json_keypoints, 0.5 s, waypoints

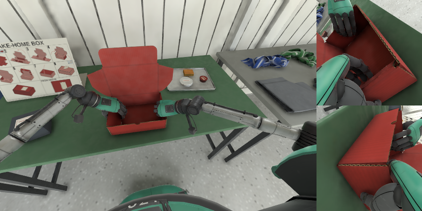R 491 -125 31, 60 -2 -80, 4 100 1, 4, tips 19 40 123, 20 58 124, 5 60 123, -13 59 121, -27 61 110. L 499 116 36, 12 1 -99, 4 100 1, 45, tips 15 -16 124, 21 -75 125, 4 -77 125, -13 -74 122, -28 -76 109. Base. Head -11 46. Camera 112 -16 558, 62 -14 -77, -20 -98 2
{"right": {"points": [418.7, -122.7, 126.9, 490.7, -137.0, 31.2, 491.6, -112.9, 31.4], "thumb": [18.9, 39.8, 123.0], "index": [19.9, 58.3, 123.9], "middle": [4.6, 59.6, 122.9], "ring": [-12.9, 59.2, 121.2], "little": [-27.4, 61.1, 109.5]}, "left": {"points": [485.5, 114.6, 155.5, 500.8, 148.2, 36.8, 498.2, 83.3, 35.9], "thumb": [14.9, -16.0, 124.2], "index": [21.0, -75.2, 124.8], "middle": [4.0, -76.6, 124.7], "ring": [-12.7, -74.1, 121.6], "little": [-27.8, -75.9, 109.3]}, "base": [0.0, 0.0, 0.000], "head": [-0.199, 0.800]}

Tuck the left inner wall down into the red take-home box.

{"right": {"points": [418.6, -122.4, 124.2, 490.6, -134.2, 28.4, 491.4, -114.2, 28.7], "thumb": [24.7, 65.0, 110.9], "index": [19.8, 45.9, 119.1], "middle": [4.7, 56.6, 121.9], "ring": [-12.5, 56.0, 120.1], "little": [-27.3, 61.0, 109.5]}, "left": {"points": [477.6, 118.3, 144.6, 502.2, 140.0, 27.1, 500.3, 96.5, 26.7], "thumb": [16.1, -35.6, 121.0], "index": [21.1, -69.8, 124.1], "middle": [4.0, -75.0, 124.7], "ring": [-12.7, -73.9, 121.6], "little": [-27.7, -75.8, 109.3]}, "base": [-0.1, 0.0, 0.000]}
